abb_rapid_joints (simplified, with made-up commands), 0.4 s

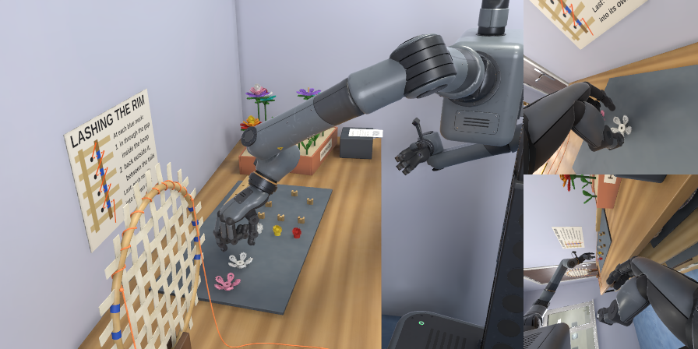R joints -43 15 -10 111 -75 83 -160, 217 -56 941, -34 83 44, 64 55 -53, 50, tips 17 13 124, 27 79 125, 6 80 125, -16 80 121. L joints 97 106 -126 96 -119 47 -99, 466 581 926, -3 4 -100, -56 -83 -2, 29, tips 17 -15 124, 26 -77 125, 6 -44 75, -13 -40 67. Torso joints 682. Base. Camera -25 1328 1491, 45 -79 -41, -88 -47 -5
T_ROB_R: MoveAbsJ [-43.3,15.3,-10.1,110.9,-75.3,82.5,-160.2], v10, fine, tool0;
T_ROB_R: g_MoveTo 50.0;
T_ROB_R: Set_thumb [17.2,13.4,123.8];
T_ROB_R: Set_index [26.5,79.5,124.8];
T_ROB_R: Set_middle [5.6,80.2,124.7];
T_ROB_R: Set_ring [-15.6,80.3,121.2];
T_ROB_L: MoveAbsJ [96.7,106.4,-126.1,95.6,-118.7,46.7,-99.4], v10, fine, tool0;
T_ROB_L: g_MoveTo 29.0;
T_ROB_L: Set_thumb [16.7,-15.0,123.7];
T_ROB_L: Set_index [26.3,-77.3,125.1];
T_ROB_L: Set_middle [5.6,-43.7,75.2];
T_ROB_L: Set_ring [-13.1,-40.3,67.0];
Set_torso [682.3];
Set_base [0.0,0.0,0.0];

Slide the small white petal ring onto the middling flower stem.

T_ROB_R: g_MoveTo 50.3;
T_ROB_R: Set_thumb [17.2,12.8,123.8];
T_ROB_R: Set_index [26.6,79.0,124.8];
T_ROB_R: Set_middle [5.6,80.7,124.7];
T_ROB_R: Set_ring [-15.9,79.8,121.1];
T_ROB_L: MoveAbsJ [95.4,106.3,-126.6,94.4,-116.9,44.4,-97.5], v30, fine, tool0;
T_ROB_L: g_MoveTo 28.7;
T_ROB_L: Set_thumb [16.6,-15.4,123.6];
T_ROB_L: Set_index [26.4,-77.1,125.1];
T_ROB_L: Set_middle [5.6,-43.7,75.3];
T_ROB_L: Set_ring [-13.2,-40.3,67.1];
